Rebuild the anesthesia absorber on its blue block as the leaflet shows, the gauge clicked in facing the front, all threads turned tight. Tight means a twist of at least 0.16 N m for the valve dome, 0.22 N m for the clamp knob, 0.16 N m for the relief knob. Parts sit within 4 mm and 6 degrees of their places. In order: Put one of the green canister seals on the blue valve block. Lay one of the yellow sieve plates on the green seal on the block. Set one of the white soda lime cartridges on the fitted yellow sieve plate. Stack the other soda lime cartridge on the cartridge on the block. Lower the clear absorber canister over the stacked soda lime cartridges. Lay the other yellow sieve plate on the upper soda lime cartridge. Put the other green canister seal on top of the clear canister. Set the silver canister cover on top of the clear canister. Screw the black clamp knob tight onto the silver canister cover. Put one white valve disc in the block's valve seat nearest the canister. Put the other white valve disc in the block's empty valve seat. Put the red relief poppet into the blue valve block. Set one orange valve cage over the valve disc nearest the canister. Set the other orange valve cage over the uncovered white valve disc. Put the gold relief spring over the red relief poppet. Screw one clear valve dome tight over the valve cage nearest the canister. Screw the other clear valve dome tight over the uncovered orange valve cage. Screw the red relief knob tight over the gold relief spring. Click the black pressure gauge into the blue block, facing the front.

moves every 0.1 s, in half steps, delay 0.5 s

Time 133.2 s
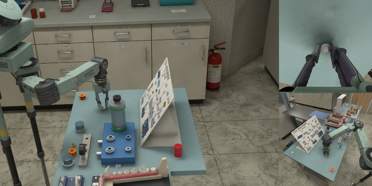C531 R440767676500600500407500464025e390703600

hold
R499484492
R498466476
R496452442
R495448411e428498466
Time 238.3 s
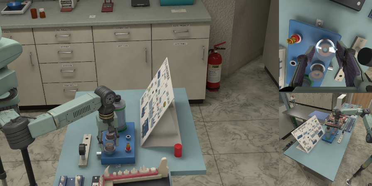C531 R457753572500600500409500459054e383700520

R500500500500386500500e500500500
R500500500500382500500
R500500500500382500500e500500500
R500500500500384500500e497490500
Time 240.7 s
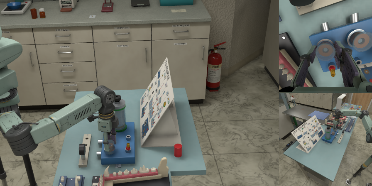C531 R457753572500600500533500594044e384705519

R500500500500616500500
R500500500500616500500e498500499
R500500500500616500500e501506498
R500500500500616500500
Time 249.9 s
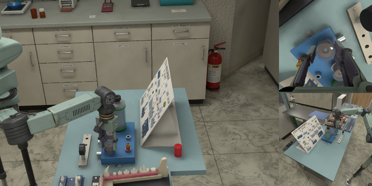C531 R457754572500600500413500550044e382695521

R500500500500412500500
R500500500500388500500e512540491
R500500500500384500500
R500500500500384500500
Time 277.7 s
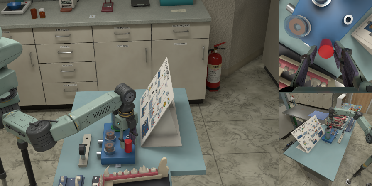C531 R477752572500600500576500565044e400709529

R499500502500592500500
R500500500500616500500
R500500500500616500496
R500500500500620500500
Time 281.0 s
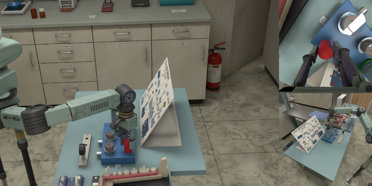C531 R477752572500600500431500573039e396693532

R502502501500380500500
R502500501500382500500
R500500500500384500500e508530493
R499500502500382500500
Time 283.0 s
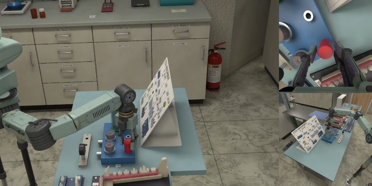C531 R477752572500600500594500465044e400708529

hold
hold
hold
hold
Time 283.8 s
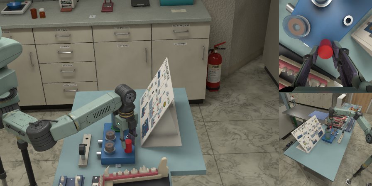C531 R478752572500600500576500565034e400708529

R500500500500616500500
R500500500500618500500
R500500500500620500500
R500500500498618499500
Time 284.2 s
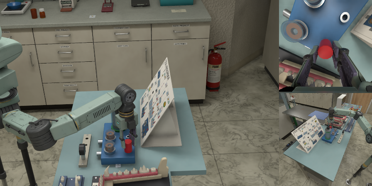C531 R478752572500600500589500546034e400707529

R500500500498618499500
R500500500500620500500
R502500501500620500500
R503500500498618499500
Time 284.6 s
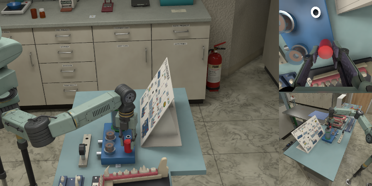C531 R477752572500600500594500465034e399704530

R503500500498618499500e498484506
R501500498498618499500e499496502
R501500498498618499500
R501500498500616500500e502498501
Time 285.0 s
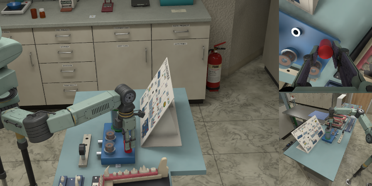C531 R477752572500600500536500407034e398699530

R501500498498620499500e503502500
R501500498497618500500
R501500498500618500500e502502501
R500500497500618500500e501506498
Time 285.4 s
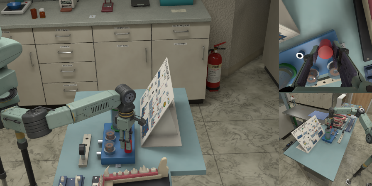C531 R477752572500600500454500411034e397696531

R500500497500618500500
R500500497499618502500
R500500497499590502500
R500500497499546502500
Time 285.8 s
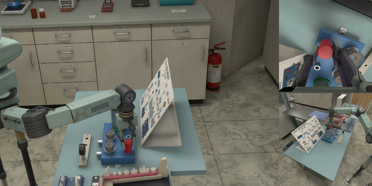C531 R477753572500600500403500475034e397695531

R500500497500514500500
hold
hold
R500500497499500502510
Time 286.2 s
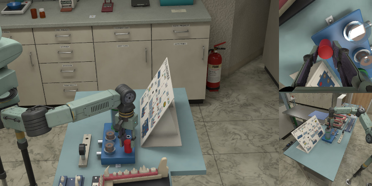C531 R478753572500600500418500557034e397694532

hold
hold
hold
R499500502
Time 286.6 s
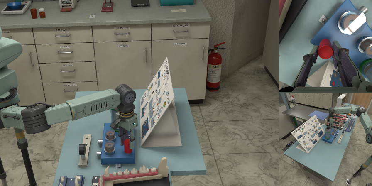C531 R478753572500600500431500572034e396692533

hold
R500500500500474500500
R500500500500430500500
R500500500500396500500
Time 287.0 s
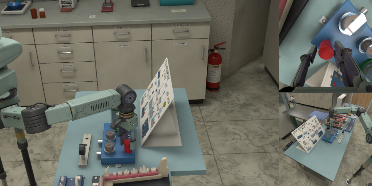C531 R478753572499600500431500573045e396692533

R500502500500384500500
R500500500500382500500
R500500500500384500500
R500500500502384501500
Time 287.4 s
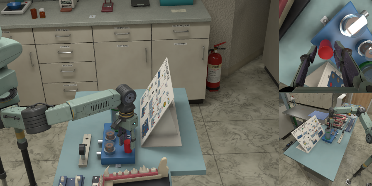C531 R477753572499600500422500563044e396693533

R500502500502384501500
R500500500500382500500e506528495
R500500500500382500500
R500500500500382500500
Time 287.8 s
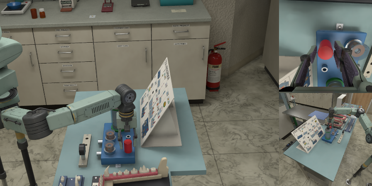C531 R477753572500600499401500485044e397697531

R500500500500382500500
R500500500500384500500
R500500500502382501500
R500500500502382501500
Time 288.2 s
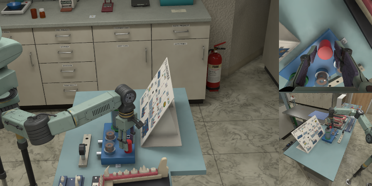C531 R477753572500600500445500417044e398702530

R500502500500382500500
R500500500500380500500e502498501
R499500502500380500500e499488502
R500498500500384500500
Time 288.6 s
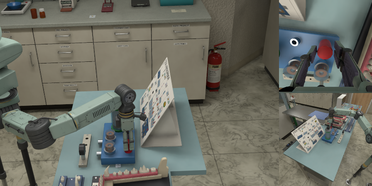C531 R477753572500600500526500403044e399706529

R500500500500382500500
R500500500500384500500
R500500500500382500500e497490500
R500500500500408500485
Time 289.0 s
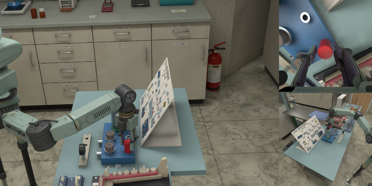C531 R477753572500600500590500456044e400708529

R500500500500452500500
hold
hold
hold
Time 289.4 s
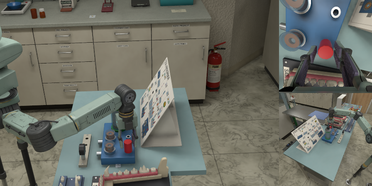C531 R477753572500600500593500538044e400709529

hold
hold
hold
R500500500500526500500
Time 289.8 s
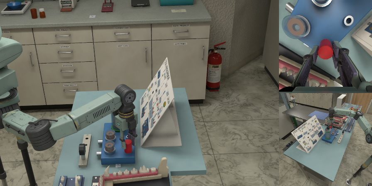C531 R478753572500600500576500565034e399707529

R500500500500570500500
R500500500500602500500
R500500500500612500500
R500500500500614500500
R500500500500616500500
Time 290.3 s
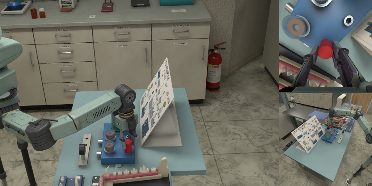C531 R477753572500600500576500565034e399707529

R500500500500618500500
R500500500500616500500
R500500500500616500500
R500500500500616500500
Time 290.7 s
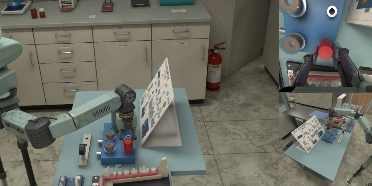C531 R477753572500600500600500508034e399705529

R501500498500616500500e496468509
R501500498498614499500e498482506
R501500498498618499500e502498501
R501500498500618500500
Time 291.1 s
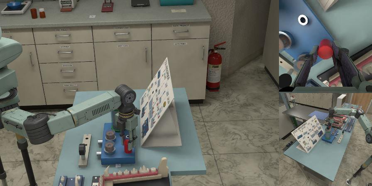C531 R477753572500600500573500431034e398701530

R501500498500614500500e500494503
R501500498500618500500e503506500
R501500498500618500500
R501500498500616500500e500494503
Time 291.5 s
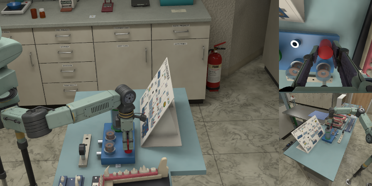C531 R477753572500600500499500400034e397696531

R501500498497616500500e502502501
R500500497497616500500
R500500497500594500500
R500500497500548500500
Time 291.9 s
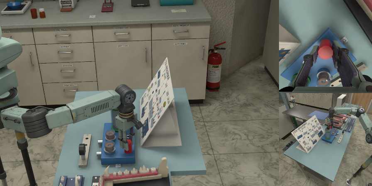C531 R477753572500600500425500434034e397696531

hold
hold
R500500497500502500511
hold
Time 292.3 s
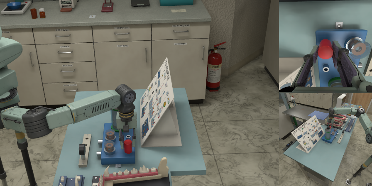C531 R477753572500600500401500511034e397696531

hold
hold
R499496502
R499480502
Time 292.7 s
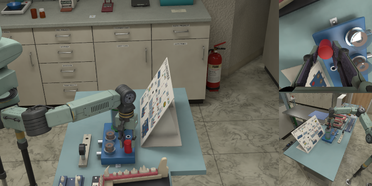C531 R478753572500600500405500531034e397694532

R499462502
R493446500500498500500e494488501
R477440497503494500500e485504486
R437452490508488499500e450510457
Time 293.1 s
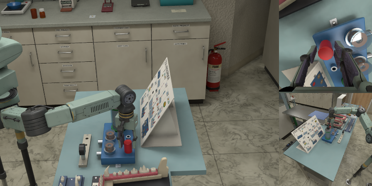C531 R477753572500600500405500532045e396694532

R402470484514482495500e415512436
R382484481518478496500
R376492481520476497493
R375500483520472500500
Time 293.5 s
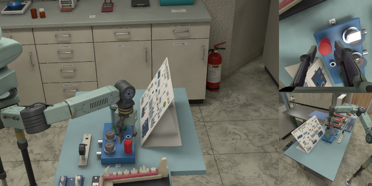C531 R477746572500600500405500531045e396692532

R379504484522472501500
R395508486519478502500
R417514487512486501500
R443520492506492502500e454534485
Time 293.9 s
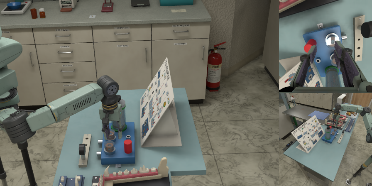C531 R459738569503600508402501520045e380694521

R470522497505494504500
R488516499
hold
R499500502500500500500
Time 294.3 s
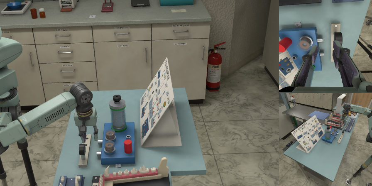C531 R435739566502598522400501503038e358703510

hold
R502502501
R500516503
R500532507
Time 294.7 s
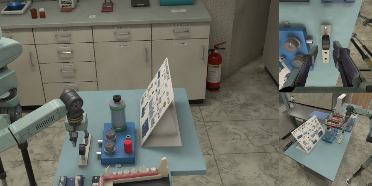C531 R427742564499597525400500498038e351708508

R500540510
R500540510
R500536510
R498530509
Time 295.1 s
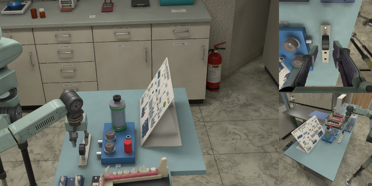C531 R427743565500597525400500499038e351708508

R500526507
R500524507
hold
hold
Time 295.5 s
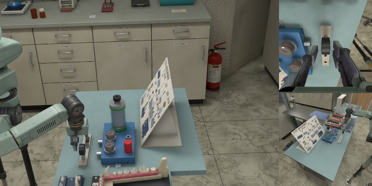C531 R427750566499597526400500498038e351711507

R500500500
R500500500500500500472
hold
R500500500
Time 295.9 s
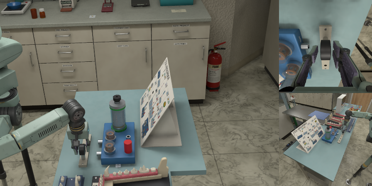C531 R427756568499597525400500499038e351714507

hold
hold
hold
hold
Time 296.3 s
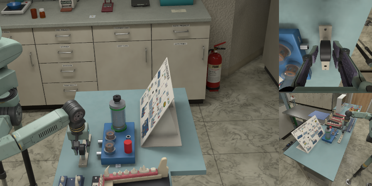C531 R427756568499597525400500498035e351714507

hold
hold
hold
hold
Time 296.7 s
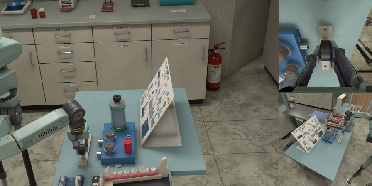C531 R427756568499597525400500498021e351714507

hold
R500480500
R505456504
R530436517
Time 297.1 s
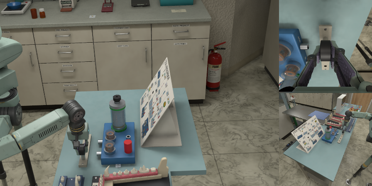C531 R427756568499597525400500498021e351714507

R558430536e579460522
R581424549
R589424555
R601432559500500500500
R607452558
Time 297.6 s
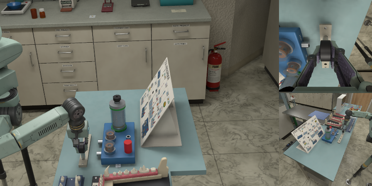C531 R428752568500597526400500499021e352711508

R616484555
R614514549
R603534540500500497500
R580540530
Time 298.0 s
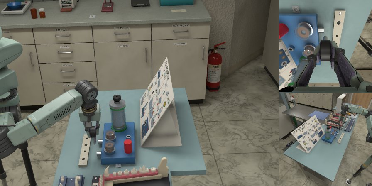C531 R440739576499597525400499498021e370701514

R550542517
R522536507
R506524499500500500500
R501508498
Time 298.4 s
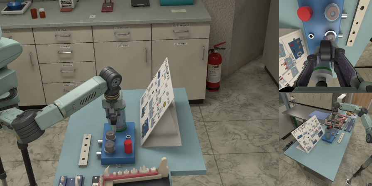C531 R466732589498597525400498498021e393696528

hold
hold
hold
R498504499
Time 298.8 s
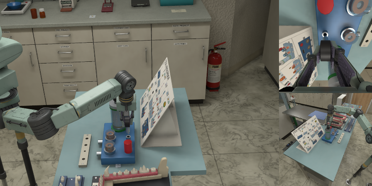C531 R477740594498597525400499498021e402700534

R500510500500498500500e502512497
R500512500
R500512500
R500510500
R500510500
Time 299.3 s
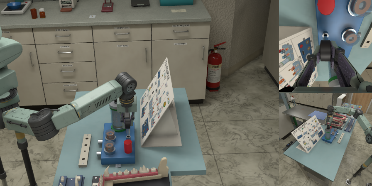C531 R477741594498597525400499498021e402700534

R500510500
R500508500
R500504500
R500502500
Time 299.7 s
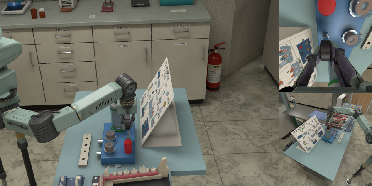C531 R477743594498597525400499497021e402702533

hold
hold
R500504500
R500510500
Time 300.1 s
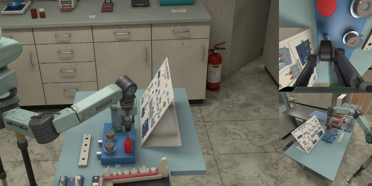C531 R477745594498597525400499497021e402703533

R500512500
R500516500
R501520498
R501526498
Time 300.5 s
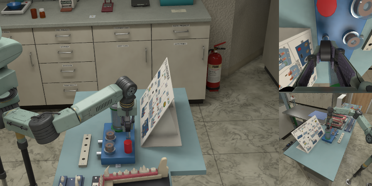C531 R477745594498597525400499497021e402703533

R502528501
R503532500
R503534500
hold
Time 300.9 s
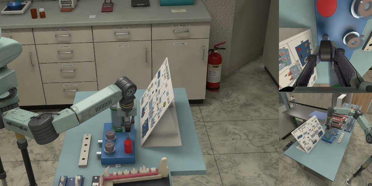C531 R477746594498597525400499497021e402703533

hold
R502526501
R502518501
R502506501
R502498501
R502496501
hold
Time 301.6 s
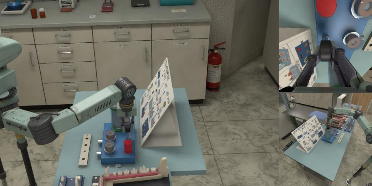C531 R477746594499597526400500497021e402704532

hold
R500500500500500500500
hold
hold
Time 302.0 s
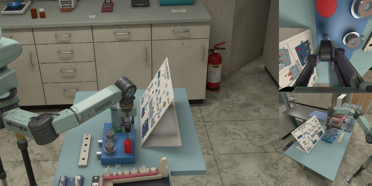C531 R477746594498597526400499497021e402703532

hold
R500500500500500500511
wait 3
R501494498
R501476496499500502500
